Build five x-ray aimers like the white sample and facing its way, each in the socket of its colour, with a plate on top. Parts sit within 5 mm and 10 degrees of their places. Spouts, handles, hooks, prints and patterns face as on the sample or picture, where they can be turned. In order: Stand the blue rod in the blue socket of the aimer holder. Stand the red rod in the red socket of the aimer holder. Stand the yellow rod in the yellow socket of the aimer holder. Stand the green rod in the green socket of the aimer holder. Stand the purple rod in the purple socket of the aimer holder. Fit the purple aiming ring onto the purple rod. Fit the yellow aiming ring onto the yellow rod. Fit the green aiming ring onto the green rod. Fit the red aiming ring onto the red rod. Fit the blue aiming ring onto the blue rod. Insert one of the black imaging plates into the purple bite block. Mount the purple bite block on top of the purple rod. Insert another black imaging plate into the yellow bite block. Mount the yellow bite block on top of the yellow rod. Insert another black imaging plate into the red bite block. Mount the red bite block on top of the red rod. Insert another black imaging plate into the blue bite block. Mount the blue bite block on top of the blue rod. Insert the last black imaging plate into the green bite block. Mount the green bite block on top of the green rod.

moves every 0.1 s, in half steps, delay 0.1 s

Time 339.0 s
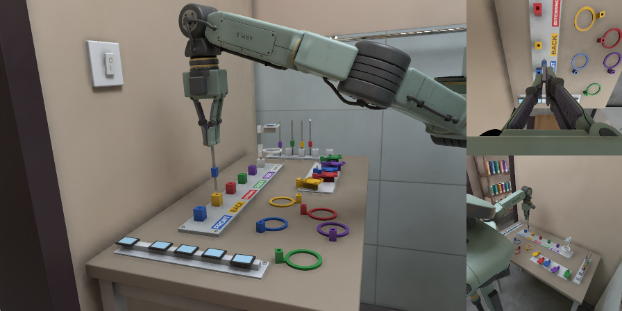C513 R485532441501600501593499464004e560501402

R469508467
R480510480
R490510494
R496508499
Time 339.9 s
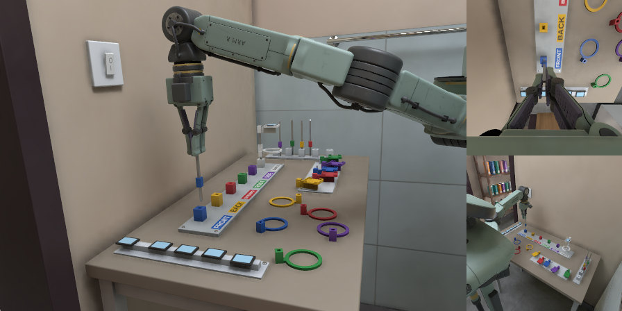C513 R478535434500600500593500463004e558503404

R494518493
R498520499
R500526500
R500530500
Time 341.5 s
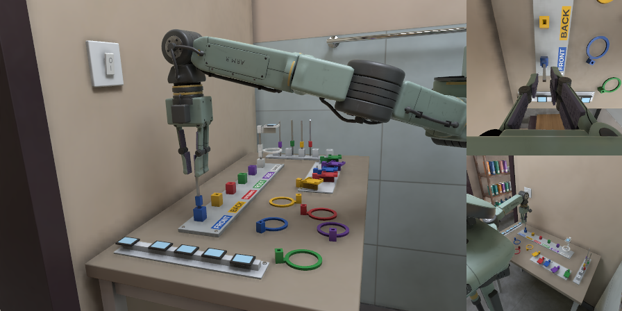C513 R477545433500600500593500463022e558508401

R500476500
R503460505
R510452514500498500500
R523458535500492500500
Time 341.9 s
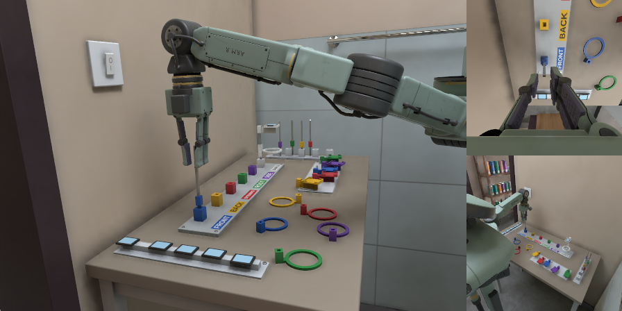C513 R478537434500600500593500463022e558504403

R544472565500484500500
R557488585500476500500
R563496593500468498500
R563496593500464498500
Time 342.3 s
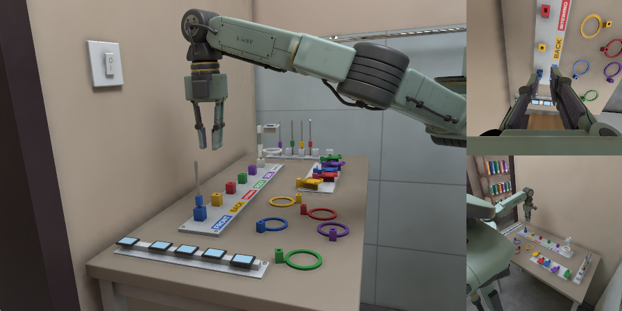C513 R489533450500600500598500479022e560501402

R564496595500462500500
R564498595502460500500
R561500594502462500500
R563498593501462498500
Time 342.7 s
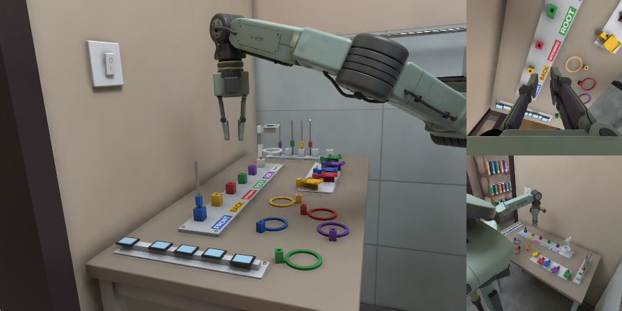C513 R503533471499600499600501508022e560497405

R563498593501462498500
R561498594502460500500
R561498594502460500500
R564498595502460500500e486484549
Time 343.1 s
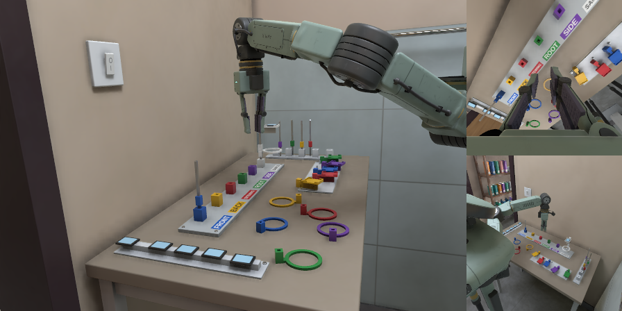C513 R516532491500600500593500536022e558492414

R564498595500462500500e479498555
R563498591500462500500e480498559
R563498591502462500500e477504564
R563496593502460500500e481500569
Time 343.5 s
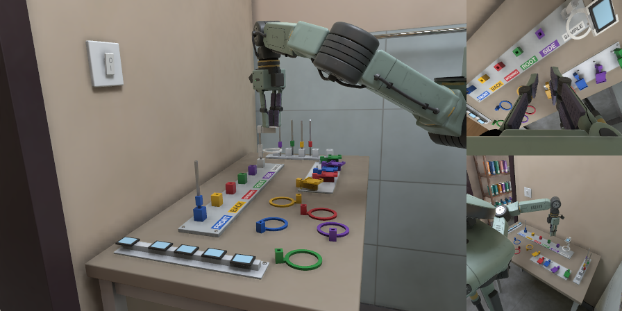C513 R530532511500600500579501561022e554491426

R561498594502460500500e482502575
R561498594500460500500e483504581
R560498590500462500500
R561498592502462500500e497498583
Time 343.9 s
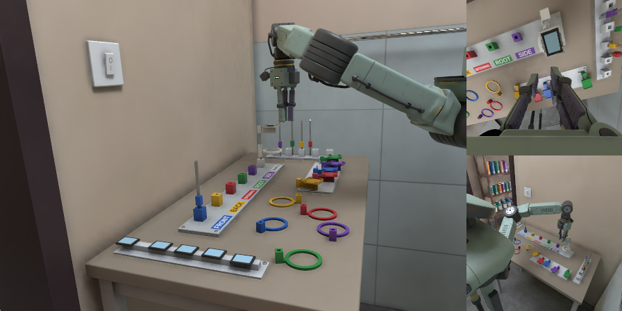C513 R543531531500600499558501581022e551491444

R563498593502462500500e498506589
R563498593502462500500e507500591
R561498594502462500500e517492591
R561498592502462500500e516508593
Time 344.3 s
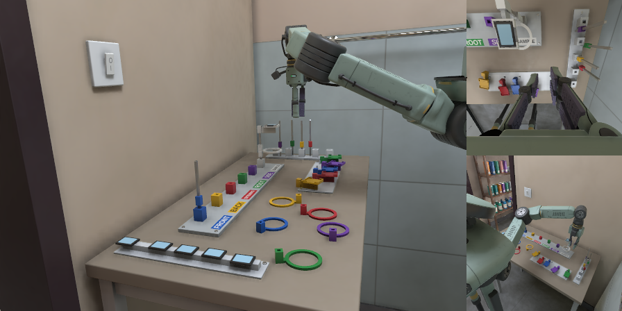C513 R557531551500600500533500595022e553490464

R560500590500466500500e520512594
R554504581500472500500e525504582
R547504571502480501500
R534506551502488501500
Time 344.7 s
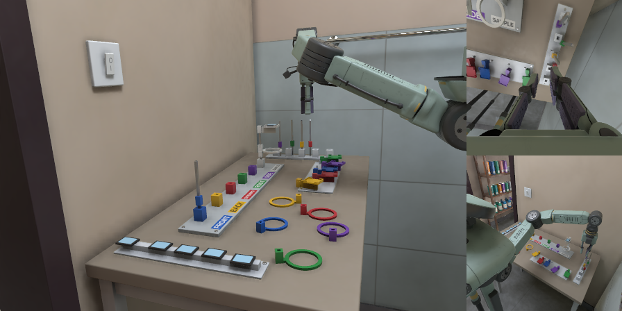C513 R568531568500600499513501599022e556492479

R520512530
R510512514
R503510503
R502506500
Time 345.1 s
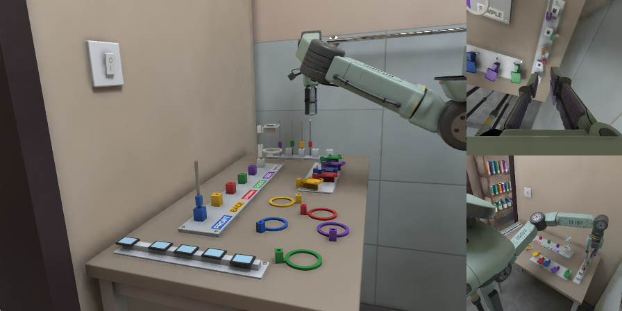C513 R572533573500600500510500600022e560492486

hold
hold
hold
R500512500500498500500
R500526500
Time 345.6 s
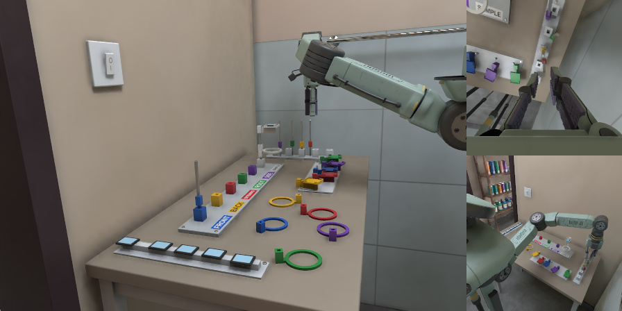C513 R572534573500600500510500600022e559493486

R498536500500498500500
R500540500
R500534500
R500522500500500500478
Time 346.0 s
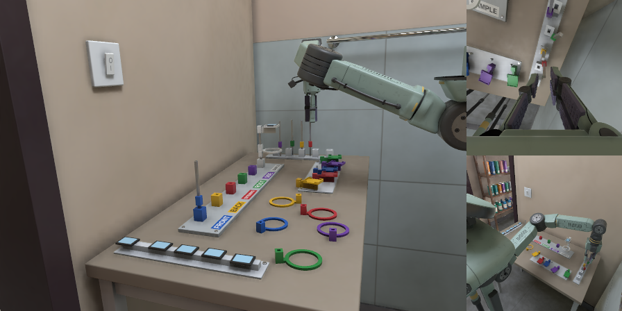C513 R572542573500600500508500600022e557496485

R500512500
hold
hold
R500500500
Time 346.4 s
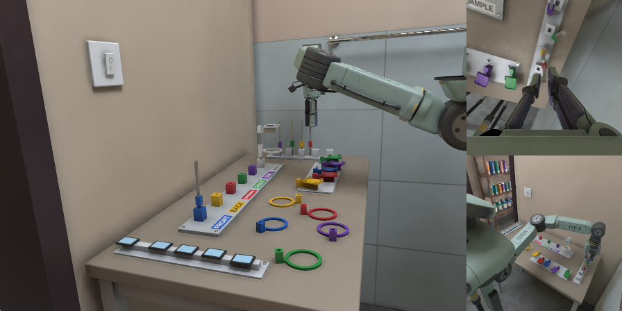C513 R572544573500600500508500600006e557497485

hold
hold
hold
hold
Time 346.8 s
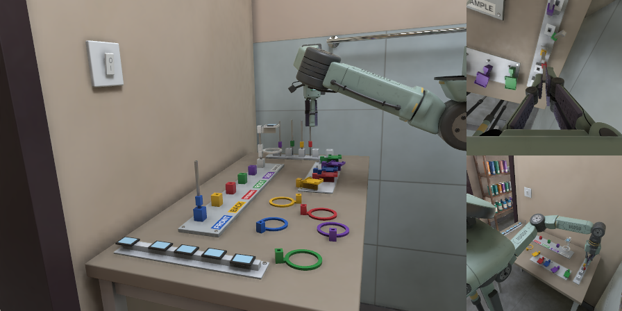C513 R572544573500600500508500600005e557497485

R500484500
R500468498
R496454491
R488452476
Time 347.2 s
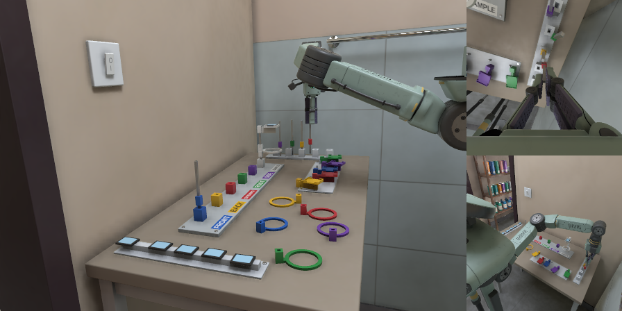C513 R572540573500600500508500600004e558494485

R470464446500504500500
R454482417500506498500
R444492403500506498500
R443496399498508499500
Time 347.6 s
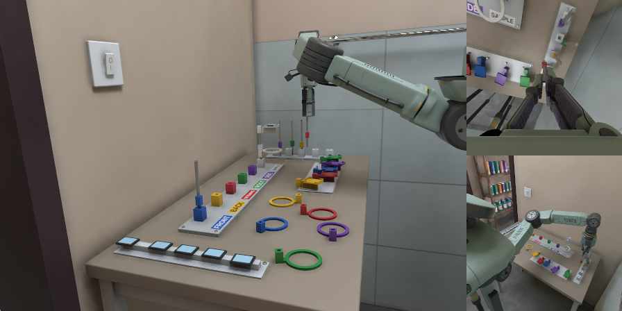C513 R564533560500600501511499599004e553491469

R445498398498510500500e477512403
R446498402498508500500
R440498402498508499500
R439496406500510498500
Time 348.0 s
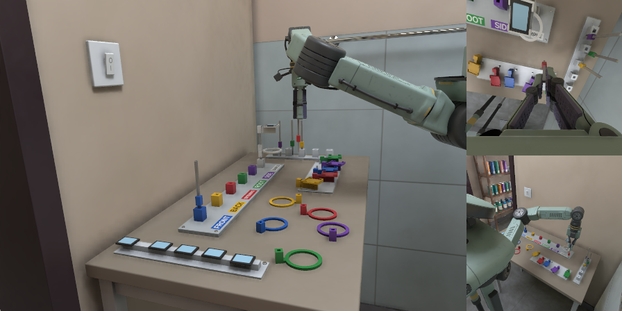C513 R552533538500600500517500599004e549494448

R434498405500510500500
R432498410498508500500
R427498409498508500500
R424498412498508500500
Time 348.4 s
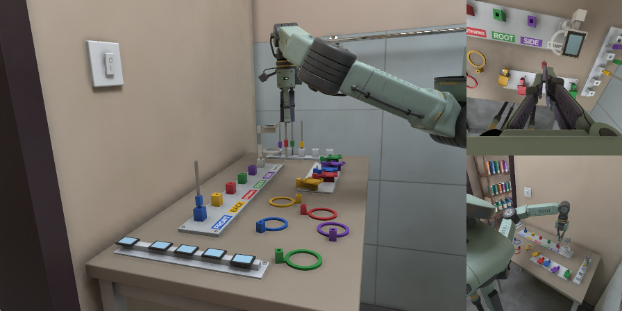C513 R538532518500600500524500597004e550497430

R422498415498508500500e506520445
R419498419500508500500e507518453
R418498422500510500500e518494456
R416498422499510502500e520486464
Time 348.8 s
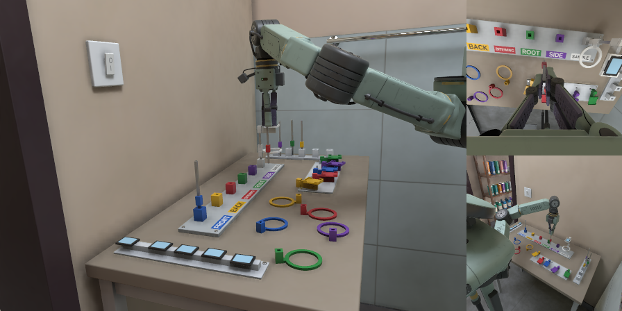C513 R521532500501600501530499595004e552500419

R417496424499508502500
R420498430500506500500
R430502435500506500500
R445506448
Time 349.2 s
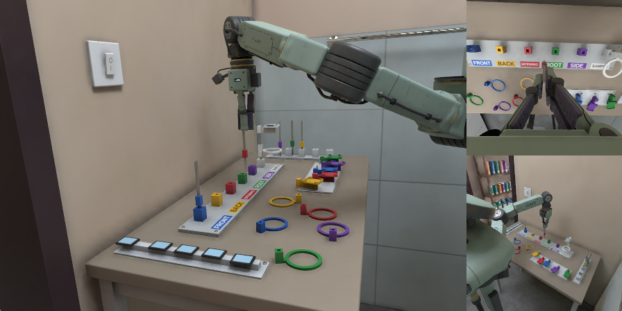C513 R503531484501600500536499593004e554500415

R465508468499502502500
R480510485
R492510494
R500508498
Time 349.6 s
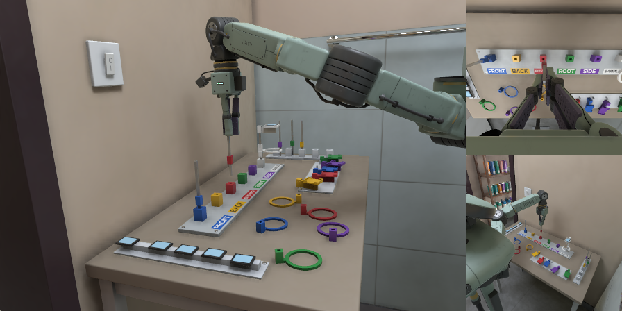C513 R496533477501600500537500593004e553502414

hold
hold
hold
R500508502
R500516500
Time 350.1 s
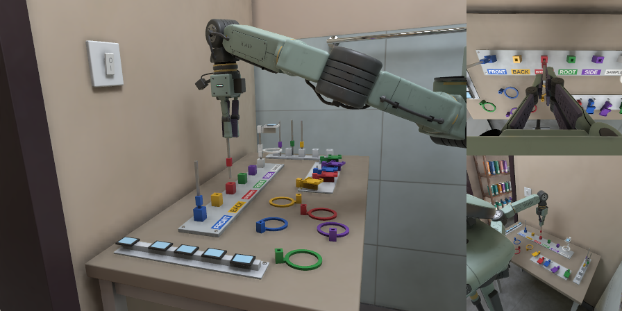C513 R496534477500600500537500593004e553502414

R500520500
R500522500
R500526500
R500530500
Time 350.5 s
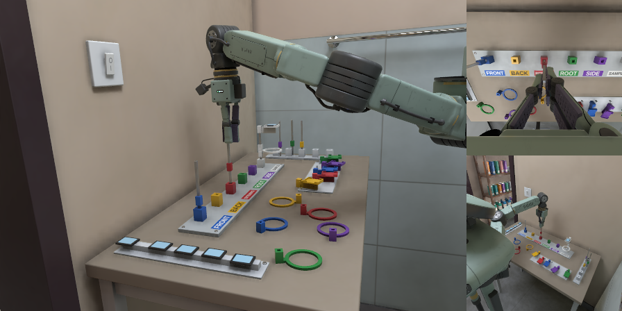C513 R496539477500600500537500593004e553505412

R500530500
R500524500e502502493
R500514500e503498495
Re503496497
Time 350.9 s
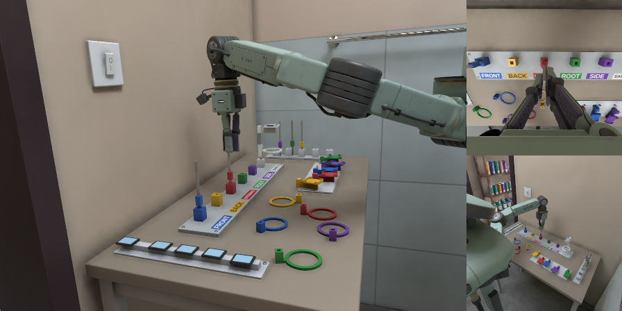C513 R496544477500600500537500593004e553506411

hold
hold
R500500500500500500516
hold
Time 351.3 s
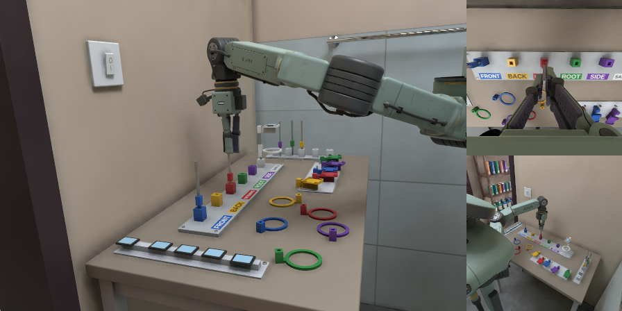C513 R497544477500600500537500593004e553505411

hold
hold
hold
hold
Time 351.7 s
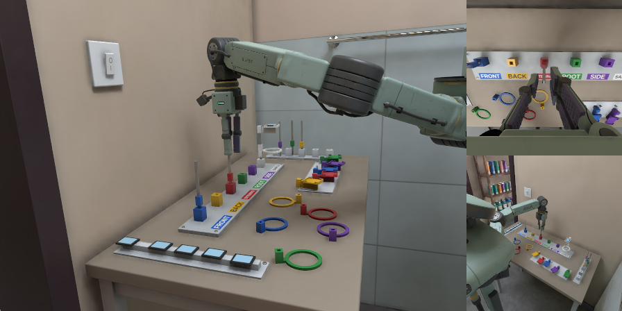C513 R497544477500600500537500593022e554505411

R500498500
R500486500
R500470502
R506456509
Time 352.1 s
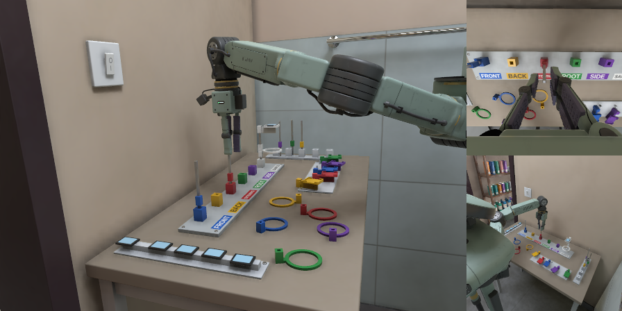C513 R497542477500600500537500593022e554504412

R513450519
R532462545
R551476571
R561488585
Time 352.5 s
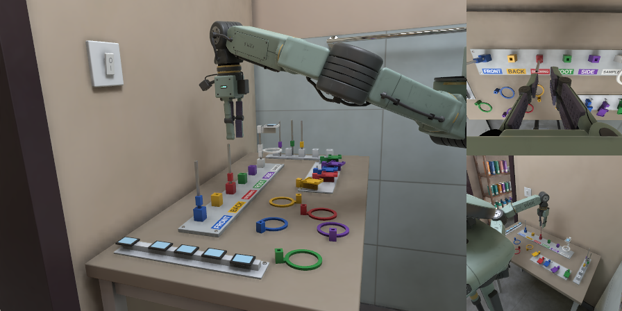C513 R502533485500600500537500593022e553499417

R562492587500498500500
R562494589
R562496589
R562496589
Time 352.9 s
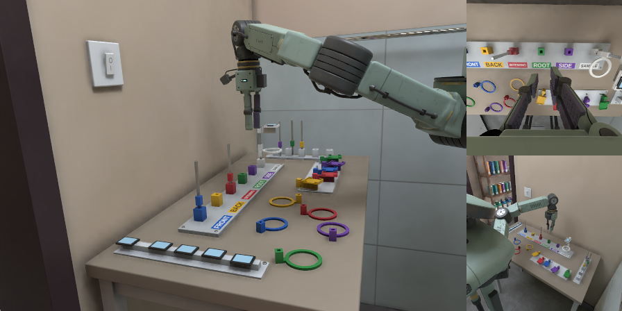C513 R515532504500600500536500593022e552495427

R562496589
R560498588502498500500
R562498589
R564498589
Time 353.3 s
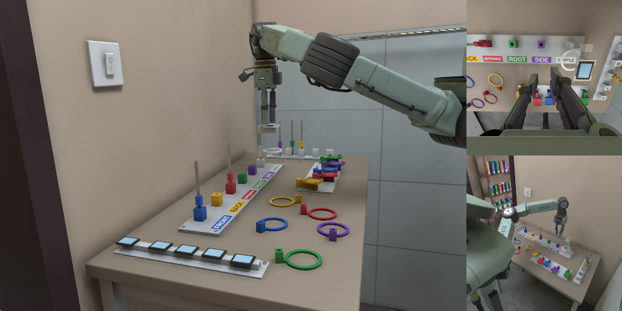C513 R529531523500600500535500594022e551493441

R565498591e499496577
R560500588500498500500
R560500590
R563500591
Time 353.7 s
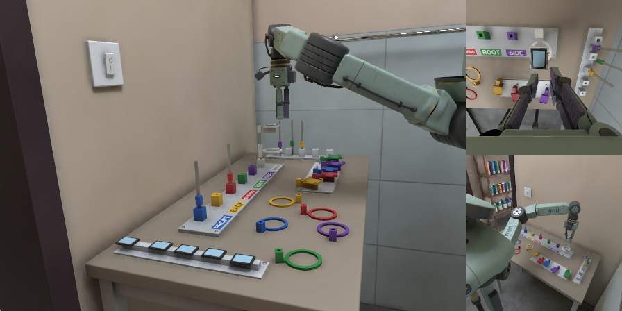C513 R542531543500600499535501594022e551491458

R562500587
R562500587
R559502584
R549504570502498500500
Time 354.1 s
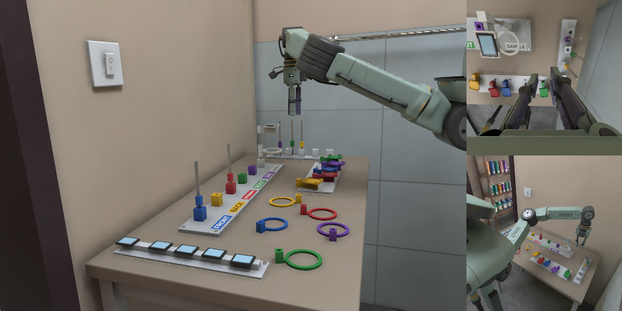C513 R556531562500600499535501594022e556490477

R539506556
R526510537
R513512519
R506510507
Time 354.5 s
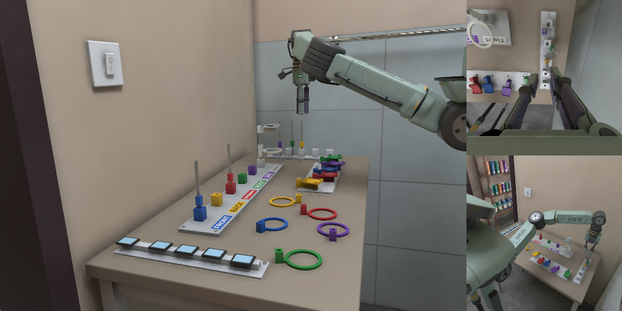C513 R563533573500600500534500594022e559492485

R502508501
R502504500
hold
hold
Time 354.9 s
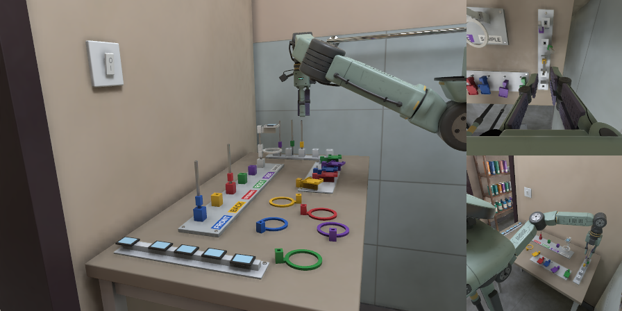C513 R564534573500600500534500594022e559492485

hold
R500512500
R500526500500502500500
R500538500
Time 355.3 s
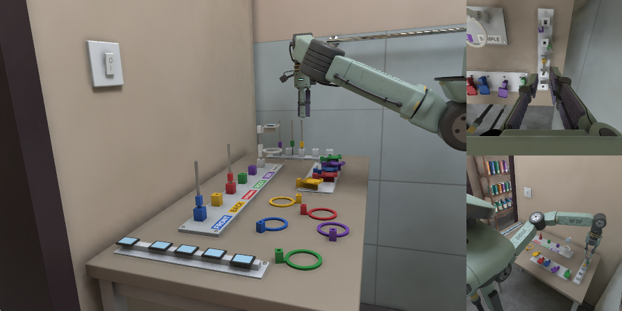C513 R564537573500600500534500594022e558493485

R500540500
R500532500
R500524500500500500478
R500514498
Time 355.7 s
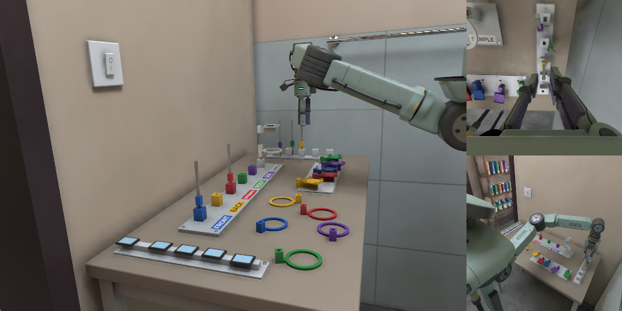C513 R564544573500600500535500594022e557496484

hold
R500500500
hold
hold
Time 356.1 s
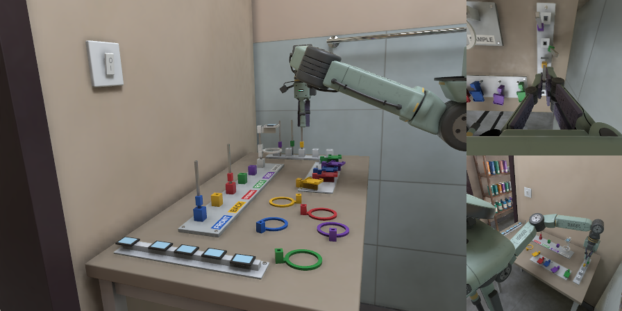C513 R564544573500600500535500594005e556496484

hold
hold
R500486500
R500470500
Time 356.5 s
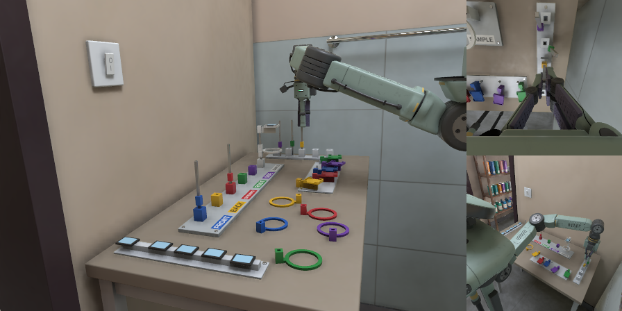C513 R564543573500600500535500594004e557496484

R496454493
R491450480
R476462448
R463478421
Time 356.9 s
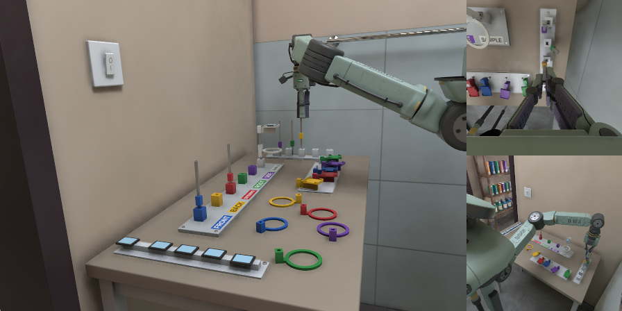C513 R562534568500600500535500594004e557491479

R454490402
R454496402e474502406
R454496400e479506408
R453496398
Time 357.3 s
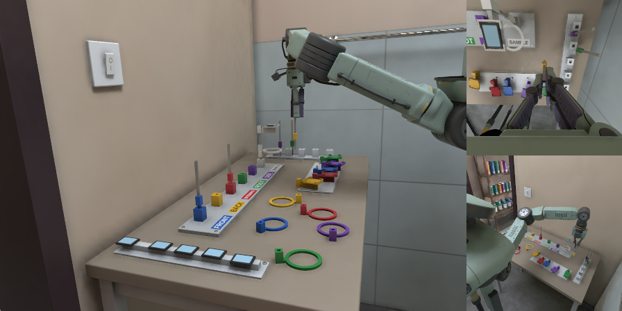C513 R552532547500600501535499594004e551491458

R454496400
R452498401498502500500
R450498401
R448496404
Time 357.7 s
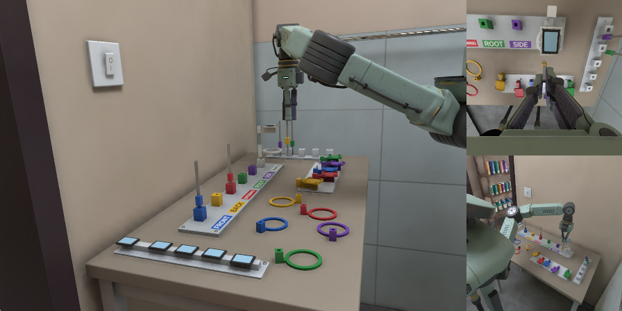C513 R541532525500600501536500593004e551492437

R446498409
R441498408
R439498408
R437498409
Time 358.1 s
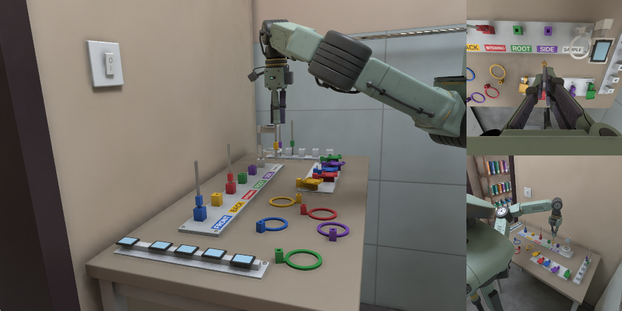C513 R529531505500600500536500593004e553495421

R434500412498502500500
R433500414
R431500416e507522463
R429500417500500500500e507520469
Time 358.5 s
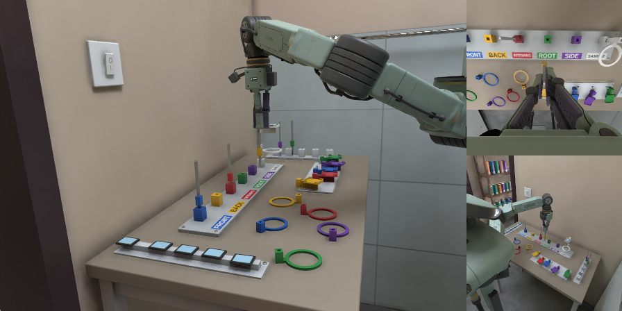C513 R515531486500600500536500593004e556499411

R427500417
R428500419
R428500421
R433502424
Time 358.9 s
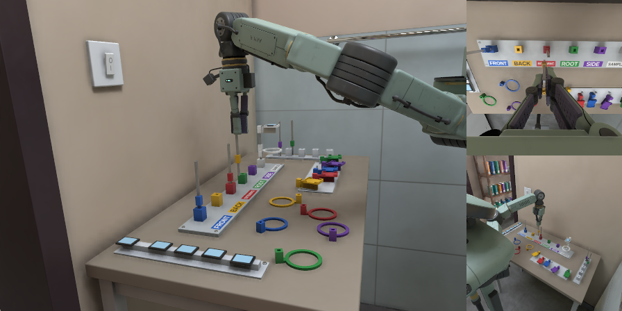C513 R499531468501600500536499593004e557501407

R444504436
R457506451499502502500
R469510469
R483512482
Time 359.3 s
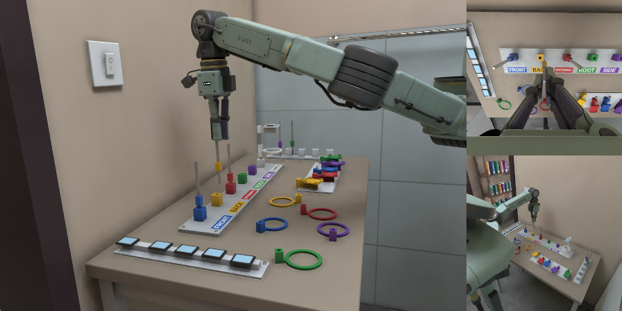C513 R489532457500600500537500593004e557502406

R494510493
R500506498e503494497
Re504492499
hold
